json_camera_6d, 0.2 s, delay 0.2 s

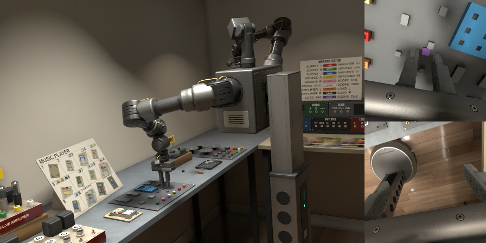R 356 -217 2244, 9 98 16, 55 -19 82, 110. L -84 312 1854, 10 98 16, -89 1 46, 21. Base. Camera 623, -9 -98 -16
{"right": {"position": [0.356, -0.217, 2.244], "rotation": [-0.833, -0.015, 0.553, 0.546, -0.187, 0.817], "gripper": 0.110}, "left": {"position": [-0.084, 0.312, 1.854], "rotation": [-0.451, 0.189, -0.872, -0.887, 0.010, 0.461], "gripper": 0.021}, "base": [0.000, 0.000, 0.000]}

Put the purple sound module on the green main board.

{"right": {"position": [0.356, -0.217, 2.244], "rotation": [-0.833, -0.015, 0.553, 0.546, -0.187, 0.817], "gripper": 0.110}, "left": {"position": [-0.084, 0.318, 1.856], "rotation": [-0.449, 0.188, -0.873, -0.888, 0.009, 0.459], "gripper": 0.021}, "base": [0.000, 0.000, 0.000]}
